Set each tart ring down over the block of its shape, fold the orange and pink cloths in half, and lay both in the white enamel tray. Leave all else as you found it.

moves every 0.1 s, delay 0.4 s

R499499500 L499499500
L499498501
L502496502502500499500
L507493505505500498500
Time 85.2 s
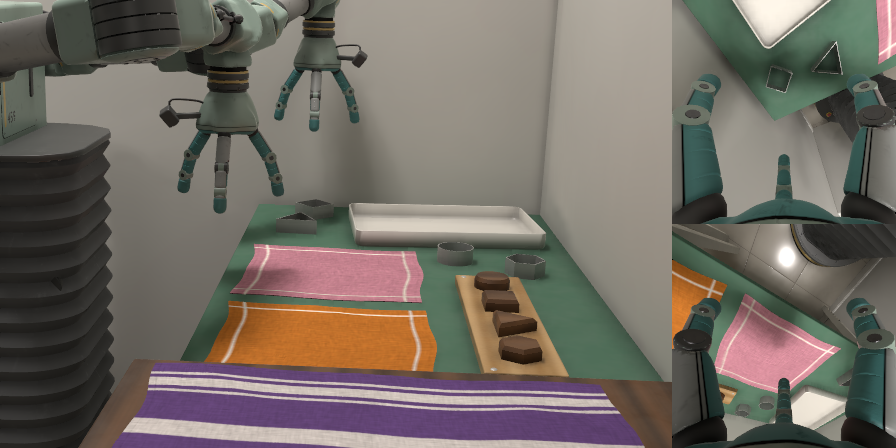C514 R460574597500600500502500600143t500418647i571541647m429541647e440509530 L490559696500600500498500400142t500582647i571459647m429459647e447522646

L514489508509500496500
L521485511513500494500
L528480512517500493500
L534476512521500492500
L539472511525501490500
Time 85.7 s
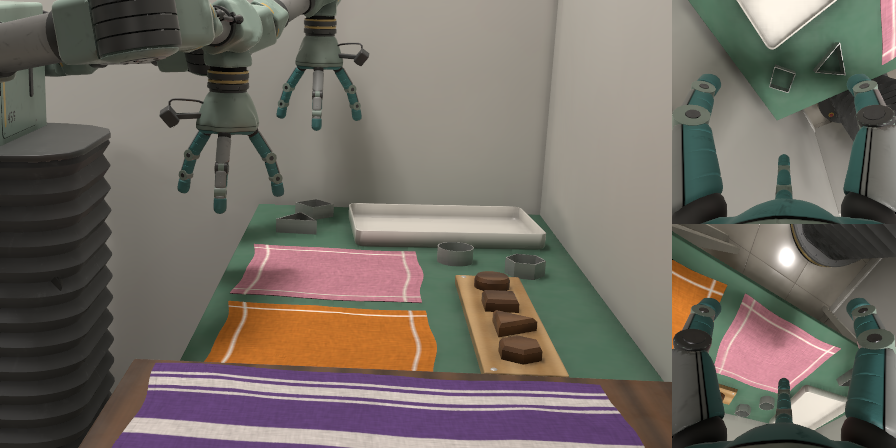C514 R460574596500600500502500600143t500418647i571541647m429541647e440509530 L493557698502600505498505400142t500582647i571459647m429459647e447522646

L544469509528503489500
L547468505530505488500
L550469499531507488500
L551472492533509488500
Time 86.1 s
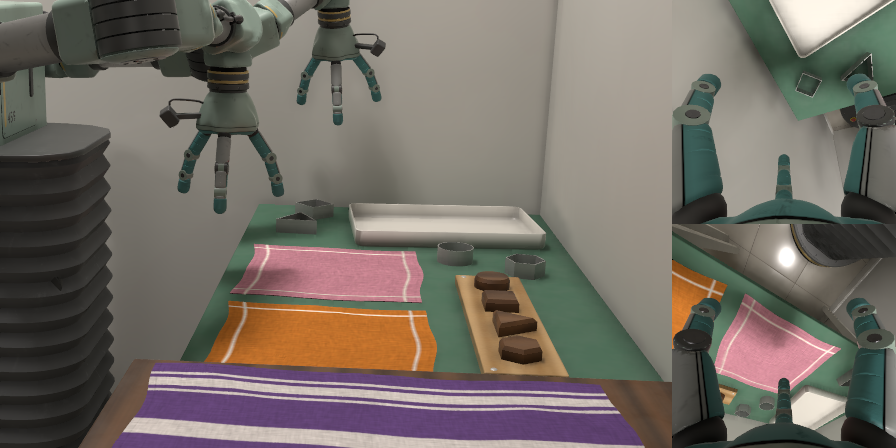C514 R460574596500600500502500600143t500418647i571541647m429541647e440509530 L504550702511596527500527404142t500582647i571459647m429459647e448525648

L552476486533511489500
L551483479533514490500
L550490474533516492500
L547499470531517493500
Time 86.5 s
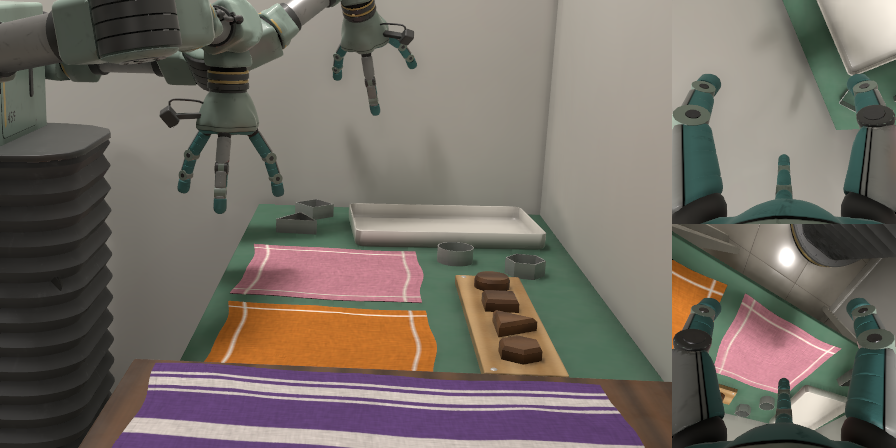C514 R460574596500600500502500600143t500418647i571541647m429541647e440509530 L521539703527578557500559419142t500582647i571459647m429459647e448529650

L543506468529517495500
L538514468527518497500
L532520470524517499500
L527524474521516501500
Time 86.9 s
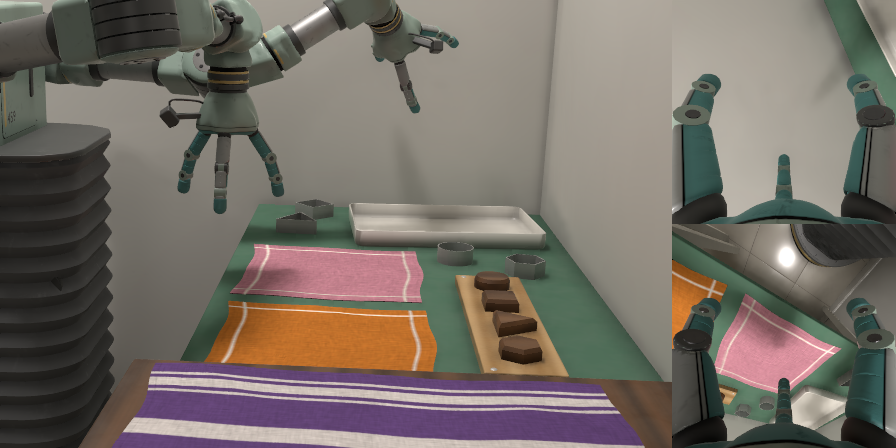C514 R460574596500600500502500600143t500418647i571541647m429541647e440509529 L539534695545549575497585447142t500582647i571459647m429459647e448535651

L521525478518514501500
L515524482515512502500
L510521487511510502500
L506514491508507502500
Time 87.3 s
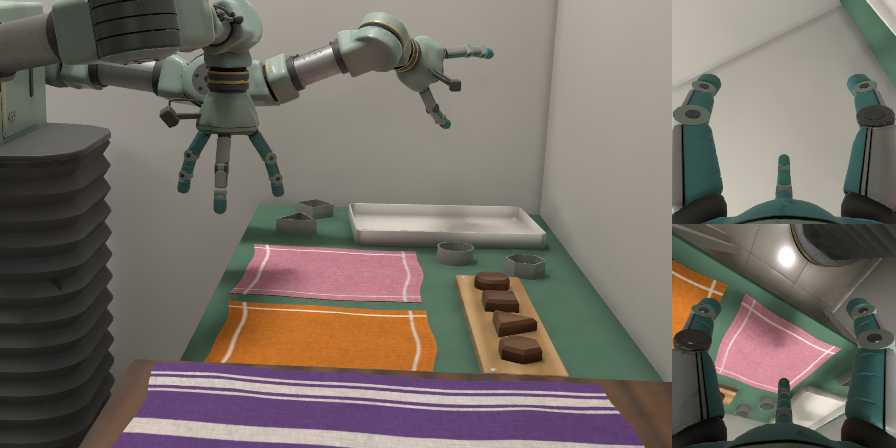C514 R460574596500600500502500600143t500418647i571541647m429541647e440509529 L552540683561525576492596475142t500582647i571459647m429459647e448541652

L502508496
L499502499502502500500
L497499501
L496499502500501500500
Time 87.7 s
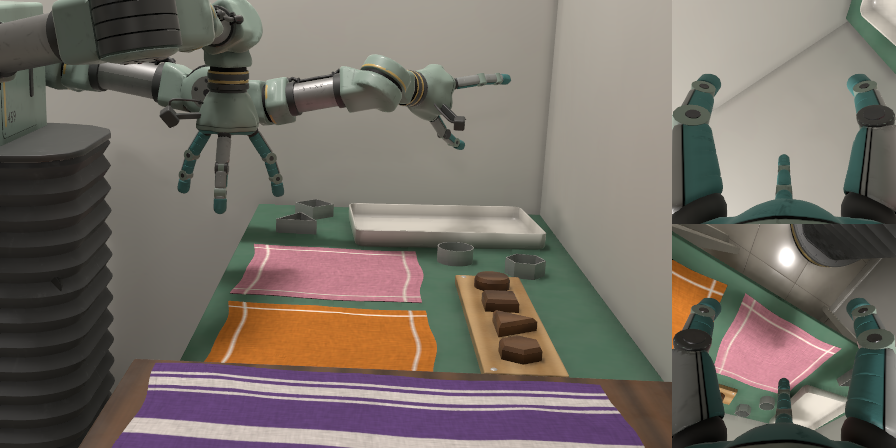C514 R460574596500600500502500600143t500418647i571541647m429541647e440509529 L558547678569515571488599491142t500582647i571459647m429459647e448544653

hold
hold
L495498501
L496497501
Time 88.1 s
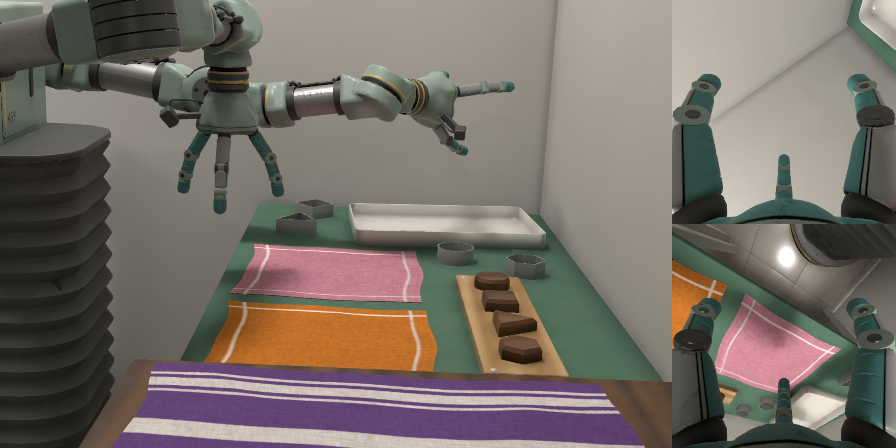C514 R460574596500600500502500600143t500418647i571541647m429541647e440509529 L558548677570514570487599493142t500582647i571459647m429459647e448544653

L498496501501501499500
L502494502502503499500
L506492503503506498500
L510490503505509498500
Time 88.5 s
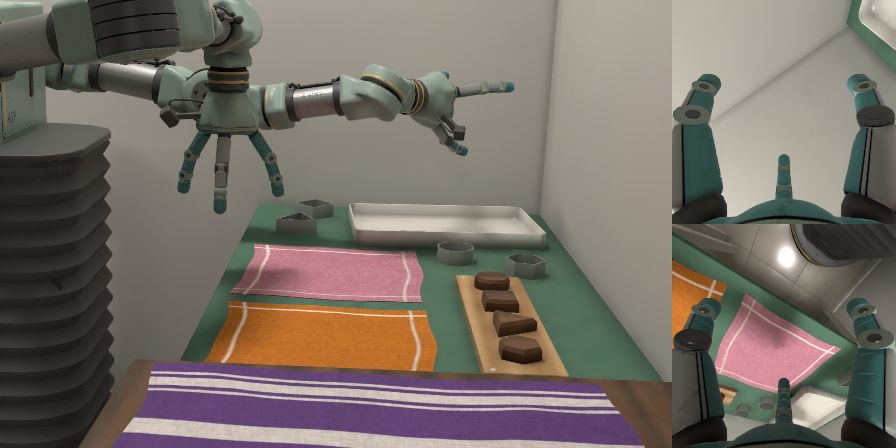C514 R460574596500600500502500600143t500418647i571541647m429541647e440509529 L558548677570514570487599493142t500582647i571459647m429459647e448545653

L514488502506512497500
L517486501508514497500
L519484500510516497500
L520483498512518497500
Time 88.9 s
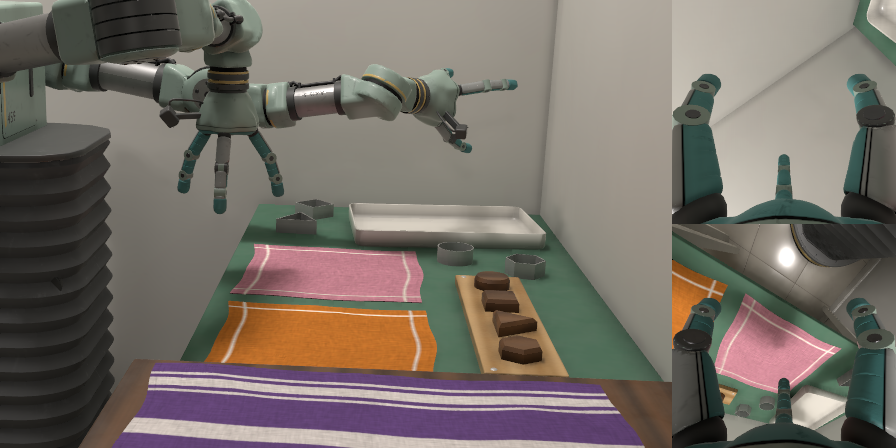C514 R460574596500600500502500600143t500418647i571541647m429541647e440509529 L561546677574511566489599497142t500582647i571459647m429459647e448545654

L520483496514520497500
L519484493516522498500
L518486491518524498500
L515489488520525499500
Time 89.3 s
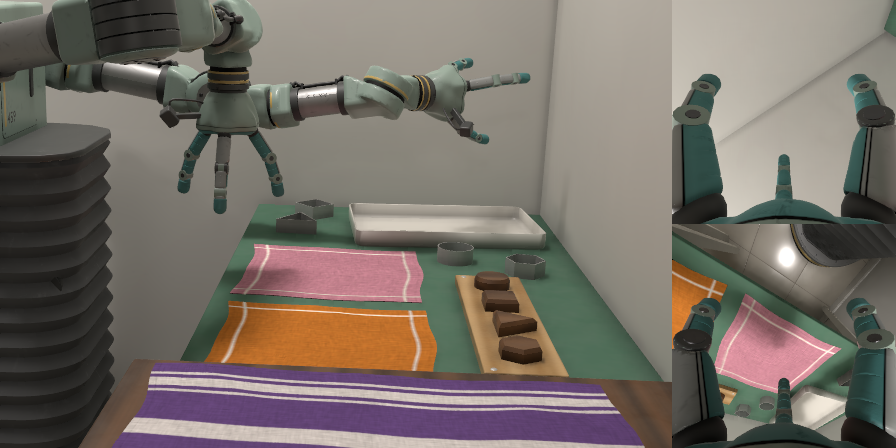C514 R460574596500600500502500600143t500418647i571541647m429541647e440509529 L569542676585501553493599509142t500582647i571459647m429459647e449545659

L512494486521526500500
L507498485521526501500
L502503485521526502500
L497508487520526502500
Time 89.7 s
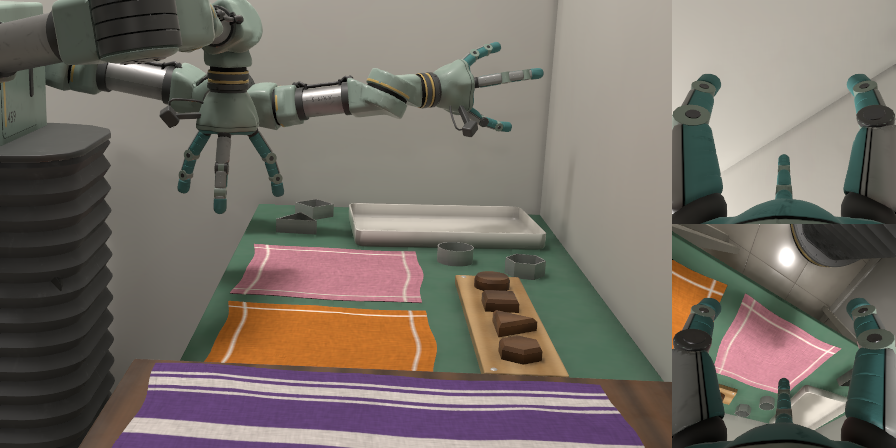C514 R460574596500600500502500600143t500418647i571541647m429541647e440509529 L577537672595490528501595530142t500582647i571459647m429459647e450546667

L493512489519526503500
L488515493517525503500
L485517495515523504500
L481518498514522504500
